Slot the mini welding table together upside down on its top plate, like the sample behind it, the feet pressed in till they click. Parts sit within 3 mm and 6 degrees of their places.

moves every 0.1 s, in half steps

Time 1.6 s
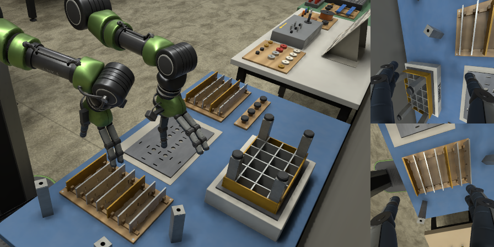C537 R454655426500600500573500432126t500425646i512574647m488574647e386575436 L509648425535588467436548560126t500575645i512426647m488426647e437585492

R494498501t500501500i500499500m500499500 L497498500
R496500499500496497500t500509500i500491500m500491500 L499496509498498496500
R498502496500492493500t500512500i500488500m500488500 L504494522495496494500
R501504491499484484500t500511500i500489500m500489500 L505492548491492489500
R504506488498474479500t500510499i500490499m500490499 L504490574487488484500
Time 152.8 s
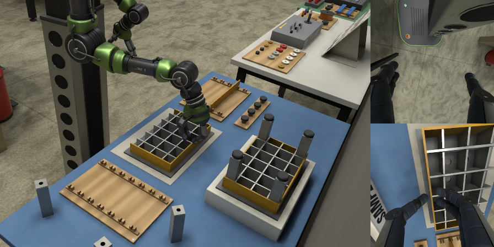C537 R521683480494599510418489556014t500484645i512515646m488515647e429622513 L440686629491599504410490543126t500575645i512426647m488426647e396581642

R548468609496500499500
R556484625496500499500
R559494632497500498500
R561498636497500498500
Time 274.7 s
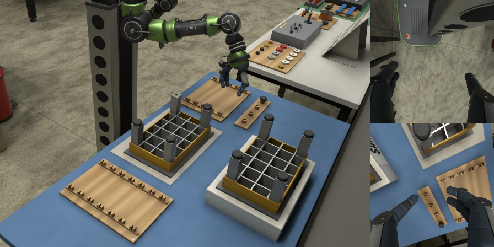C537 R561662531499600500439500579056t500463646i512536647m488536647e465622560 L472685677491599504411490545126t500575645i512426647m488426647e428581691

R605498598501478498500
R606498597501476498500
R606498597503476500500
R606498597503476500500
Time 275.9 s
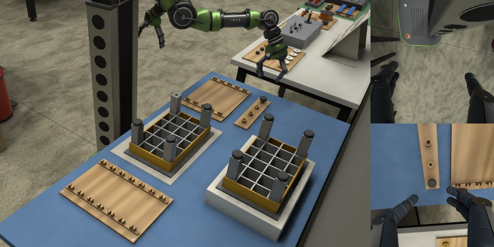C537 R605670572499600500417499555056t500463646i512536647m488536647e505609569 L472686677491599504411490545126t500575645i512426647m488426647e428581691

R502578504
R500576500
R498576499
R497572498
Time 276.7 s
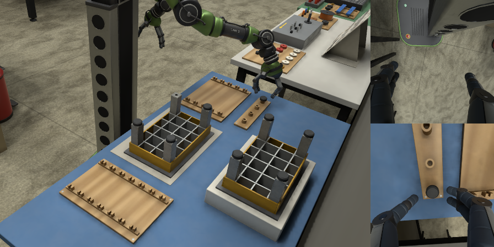C537 R605689572500600501417499555056t500463646i512536647m488536647e510605570 L472686677491599504411490545126t500575645i512426647m488426647e428581691

R498502499
R498500499
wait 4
R497498498
hold
hold
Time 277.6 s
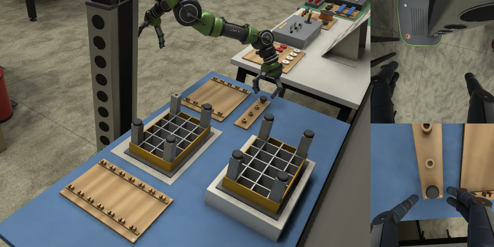C537 R605690572500600501417500555056t500463646i512536647m488536647e510606570 L472686677491599504411490545126t500575645i512426647m488426647e428581691

hold
hold
R499512502t500505500i500495500m500495500
R499526502500498500500
R499532502t500505500i500495500m500495500
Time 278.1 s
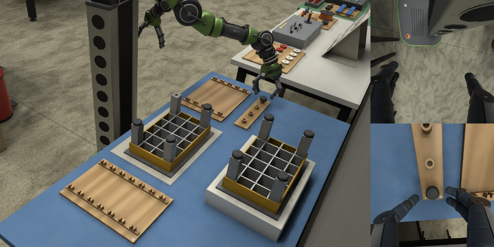C537 R605691572500600501417499555050t500466646i512533647m488533647e511605570 L472686677491599504411490545126t500575645i512426647m488426647e428581691

R499528502t500505500i500494500m500495500
R499520502t500505500i500494500m500494500
Rt500505500i500494500m500494500
Rt500506500i500494500m500494500
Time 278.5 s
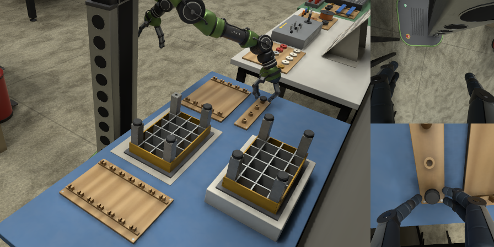C537 R605695572499600500416499554038t500472646i512527647m488527647e513603570 L472686677491599504411490545126t500575645i512426647m488426647e428581691

R498502499t500505500i500494500m500494500
R498500499t500505500i500494500m500494500
Rt500506500i500494500m500494500
Rt500501500i500494500m500494500
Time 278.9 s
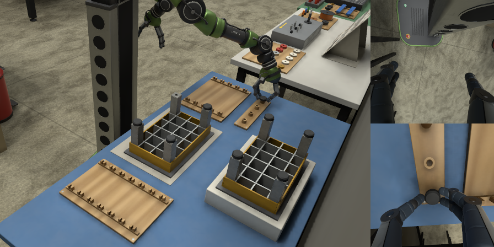C537 R605696572500600500416499555027t500477646i512520647m488521647e513603570 L472686677491599504411490545126t500575645i512426647m488426647e428581691

Ri500494500m500499500
Rt500507497i500495498m500494498
Rt500519493i500488495m500487495
R500494500t500528488i500482492m500481492
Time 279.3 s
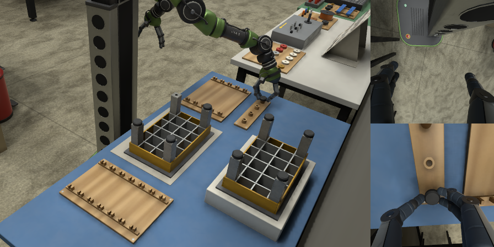C537 R605696572500600500416499555024t500478645i512518647m488519647e513603570 L472686677491599504411490545126t500575645i512426647m488426647e428581691

R500488500t500522491i500486494m500484494
R498478499t500520492
R497468500i500485494
R497446500
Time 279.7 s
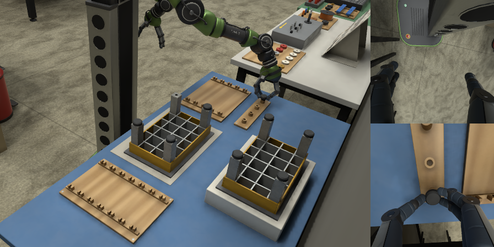C537 R606693572500600501416500555022t500480645i512518646m488520647e512604570 L472686677491599504411490545126t500575645i512426647m488426647e428581691

R497422500
R498400499
R497388498t500521492i500484494m500482494
R491380496t500523490i500482493m500480492
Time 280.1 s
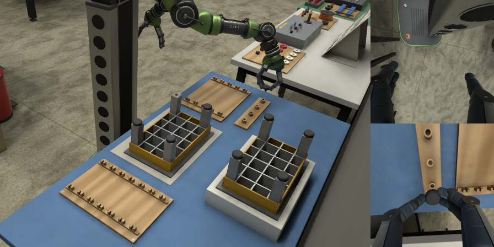C537 R606679572500600500416500555022t500480645i512518646m488520647e507608569 L472686677491599504411490545126t500575645i512426647m488426647e428581691

R478382489499502502500t500526488i500480491m500478491
R453394479499504502500t500527487i500478491m500477490
R424416466499506502500
R399444453502508501500t500526488
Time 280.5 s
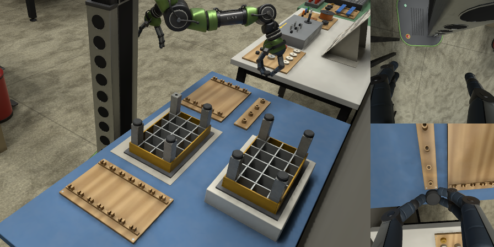C537 R600662570500600500417500556022t500480644i512518646m488520647e500612568 L472686677491599504411490545126t500575645i512426647m488426647e428581691

R380470445502510501500
R371488441500510503500
R366498440500510503500
R366500440500510503500
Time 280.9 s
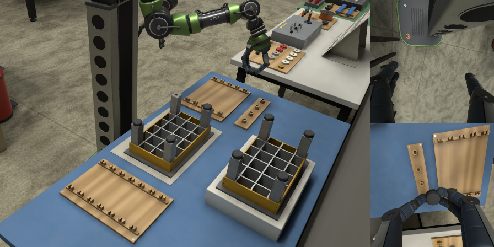C537 R581658561500600501420499560022t500480644i512518646m488520647e482619564 L472686677491599504411490545126t500575645i512426647m488426647e428581691

R366502440500510503500
R368500441500510503500
R368500441500510503500
R368500441500510503500
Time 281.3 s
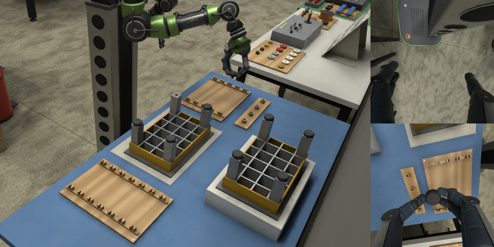C537 R559658551499600502424498564022t500480644i512518646m488520647e463622562 L472686677491599504411490545126t500575645i512426647m488426647e428581691

R369500439500510503500
R369500439500510503500
R369500439500510503500
R368500441500510503500
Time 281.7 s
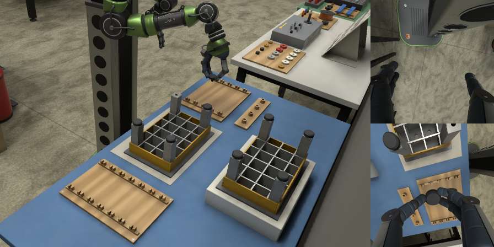C537 R538658541498600502427497569022t500480644i512518646m488520647e443621564 L471686677491599504411490545126t500575645i512426647m488426647e428581691

R369500442500510503500
R369500442500510503500
R374502443500510503500
R394512452
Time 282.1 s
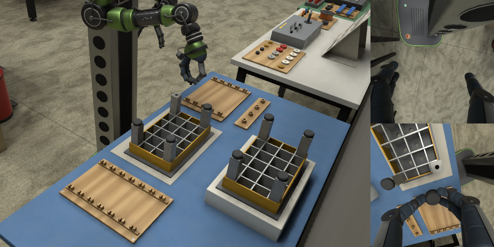C537 R517658532498600503431496572022t500480644i512518646m488520647e427617573 L471686677491599504411490545126t500575645i512426647m488426647e428581691

R418524464499506502500
R452530478
R476526488
R493518495
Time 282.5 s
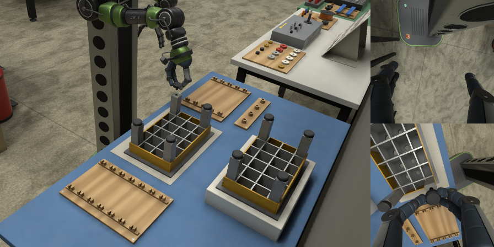C537 R506662527497600503433496574022t500480644i512518646m488520647e423614582 L471686677491599504411490545126t500575645i512426647m488426647e428581691

hold
hold
hold
hold
hold
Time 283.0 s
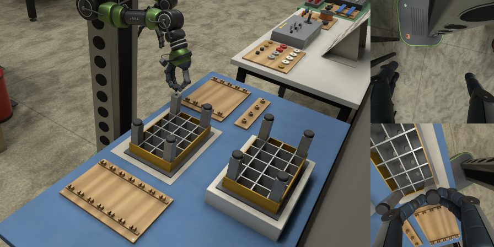C537 R506663527497600503433496574022t500480644i512518646m488520647e422614583 L471686677491599504411490545126t500575645i512426647m488426647e428581691

hold
R503500500
hold
hold
R503500500t500525489i500478490m500476489
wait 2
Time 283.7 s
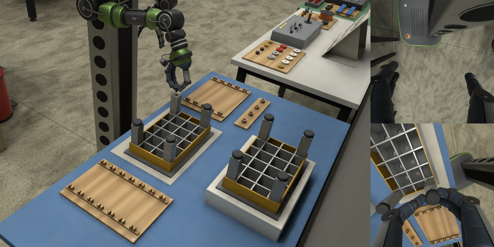C537 R506663527497600503433496574022t500480644i512518646m488519646e423614582 L471686677491599504411490545126t500575645i512426647m488426647e428581691

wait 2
R501508498503502500500
R502516497
R502520497
R502518497
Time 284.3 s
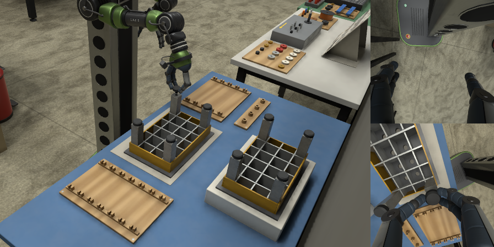C537 R507665527497600504434495575022t500480644i512518646m488519646e423614583 L471686677491599504411490545126t500575645i512426647m488426647e428581691

R501514498
R501512498
R502514501
R502514501
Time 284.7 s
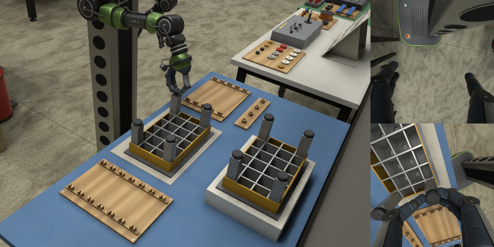C537 R507667527497600504434495575022t500480644i512518646m488519646e423614583 L471686677491599504411490545126t500575645i512426647m488426647e428581691

hold
R501506498
hold
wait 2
R500502500t500519493i500483494m500482493
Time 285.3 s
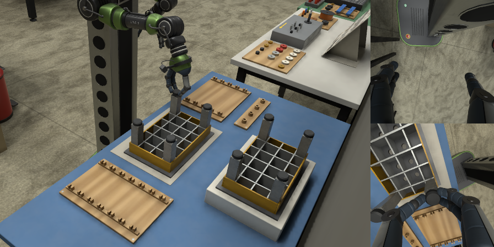C537 R507668527497600504434495575022t500480644i512518646m488519646e423614583 L471686677491599504411490545126t500575645i512426647m488426647e428581691

R500504500t500507498i500494498m500493498
Rt500499500i500501500m500501500
R503500500t500498500i500502500m500502500
R503486500497500498500t500497500i500503500m500503500
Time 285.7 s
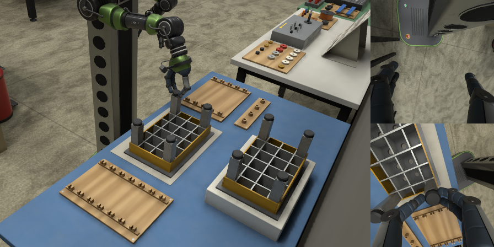C537 R507669527497600504434495575026t500477645i512520647m488521647e423614583 L471686677491599504411490545126t500575645i512426647m488426647e428581691

R506474499492500494500t500497500i500504500m500504500
R503476500t500495500i500507500m500506500
Rt500497500m500504500
Ri500504500
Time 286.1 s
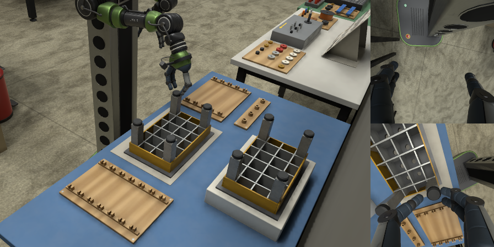C537 R507666527500600501434499575036t500473645i512525647m488526647e421613583 L471686677491599504411490545126t500575645i512426647m488426647e428581691

Rt500499500
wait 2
R501498498t500504501i500495500m500495500
R501494498
Rt500504500i500495500m500495500
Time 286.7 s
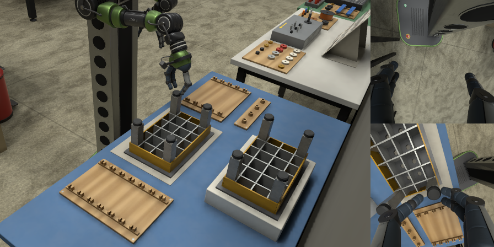C537 R507665527500600501434499575032t500475646i512524647m488524647e421613583 L471686677491599504411490545126t500575645i512426647m488426647e428581691

Rt500506500i500495500m500494500
R502500501t500506500i500495500m500495500
R502502501i500495500m500495500
R502504501t500506500i500495500m500494500
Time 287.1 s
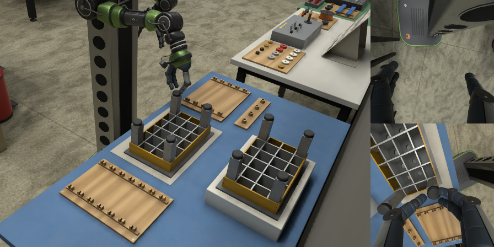C537 R507665527500600501434500575020t500481646i512518647m488518647e421613583 L471686677491599504411490545126t500575645i512426647m488426647e428581691

R500506500t500506500i500495500m500494500
R501508498t500506500i500495500m500494500
R501510498t500505500i500495500m500495500
R501514498t500501500i500499500m500499500
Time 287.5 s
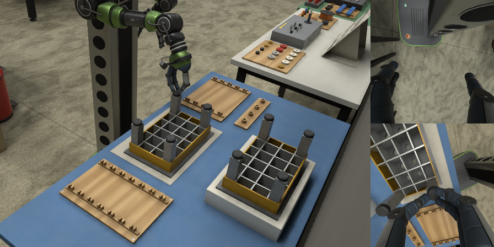C537 R507666527500600501434499575009t500487646i512514647m488512647e421613583 L471686677491599504411490545126t500575645i512426647m488426647e428581691

R500520500t500506497i500496498m500495498
R500526500t500510495i500493497m500492497
R500530500t500512495i500492497m500492497
Rt500506498i500497500m500496500
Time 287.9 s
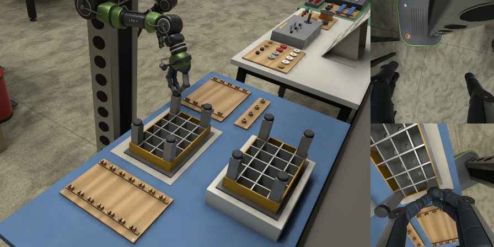C537 R507667526501600500434500575000t500492644i512507644m488506644e421613583 L471686677491599504411490545126t500575645i512426647m488426647e428581691

Rt500503500i500501501m500501501
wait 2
R498526503i500502502
R498528503
hold
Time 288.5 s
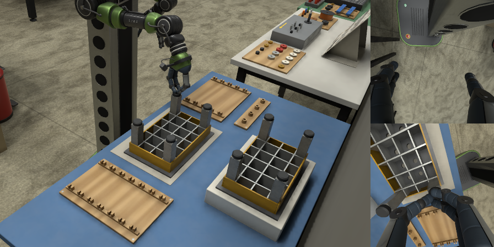C537 R508667526501600499434501575000t500493643i512506643m488504643e421613583 L471686677491600504411490545126t500575645i512426647m488426647e428581691

hold
hold
R495510504t500500501i500503502
R495492504t500491503i500512504m500512504
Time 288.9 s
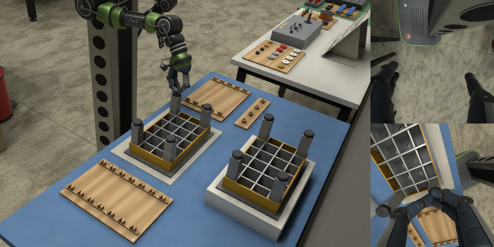C537 R508667526501600500434501575000t500493643i512506643m488504644e422613582 L471686677491599504411490545126t500575645i512426647m488426647e428581691

R496476502t500474504i500523505m500527505
R499458502t500462502i500539503m500541503
R500436500t500469500i500533501m500535501
R500418497500504500500t500479499i500523499m500522499
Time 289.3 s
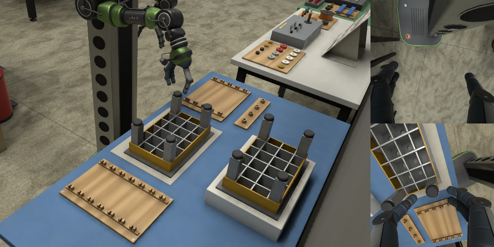C537 R507660526500600500434500575066t500458646i512541647m488542648e421613583 L471685677491599504411490545126t500575645i512426647m488426647e428581691

R500412490500514500500t500491499m500510499
R498420482500526500500
R498438474500536500500
R497456469500542500500
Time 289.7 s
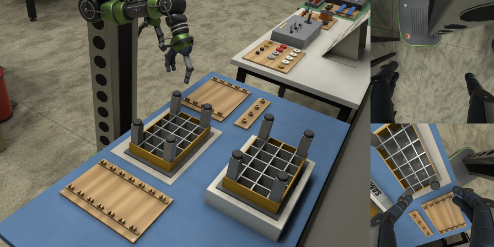C537 R507648524501600500445500583079t500452646i512548647m488548647e425615581 L471685677491599504411490545126t500575645i512426647m488426647e428581691

R497470469502544501500
R497478469500544503500
R496482470500544503500
R495486469499544502500
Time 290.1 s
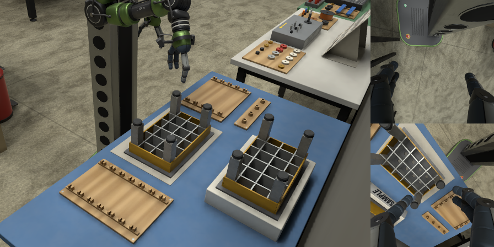C537 R506644519500600501467499594079t500452646i512548647m488548647e431617578 L471685677491599504411490545126t500575645i512426647m488426647e428581691

R496490468499544502500
R496492468500544500500
R497492469500544500500
R497490469500544500500
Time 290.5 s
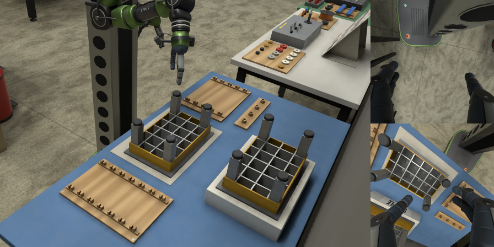C537 R505643514501600501491499600079t500452646i512548647m488548647e437619575 L471685677491599504411490545126t500575645i512426647m488426647e428581691

R497490469499546502500
R496490468499546502500
R495492469499544502500
R496492470499542502500
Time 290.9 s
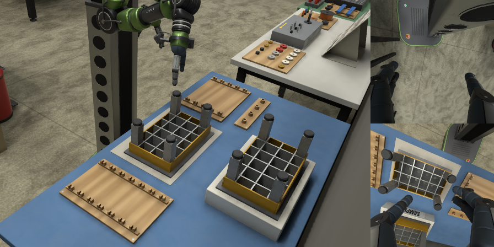C537 R504641509500600500516500599079t500452646i512548647m488548647e443621572 L471685677491599504411490545126t500575645i512426647m488426647e428581691

R496492475500536500500
R499494480500528500500
R499496487500518500500
hold
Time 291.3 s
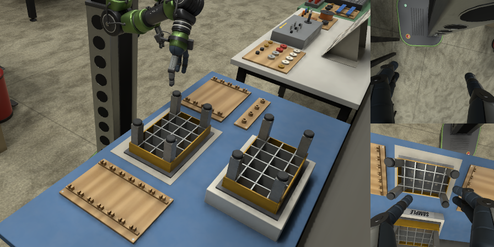C537 R504640506501600500531500595079t500452646i512548647m488548647e447622569 L471685677491599504411490545126t500575645i512426647m488426647e428581691

hold
hold
hold
hold
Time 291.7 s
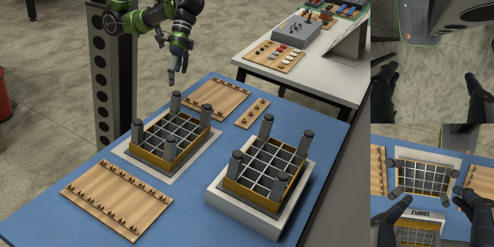C537 R504640506500600500532500595079t500452646i512548647m488548647e448622569 L471685677491599504411490545126t500575645i512426647m488426647e428581691

hold
hold
hold
hold
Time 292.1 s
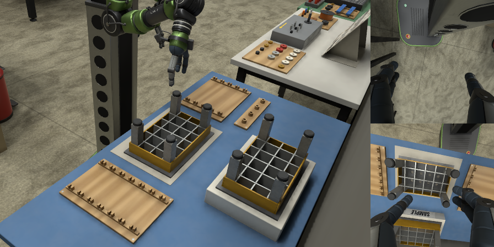C537 R504640506500600500532500595079t500452646i512548647m488548647e448622569 L471685677491599504411490545126t500575645i512426647m488426647e428581691

done
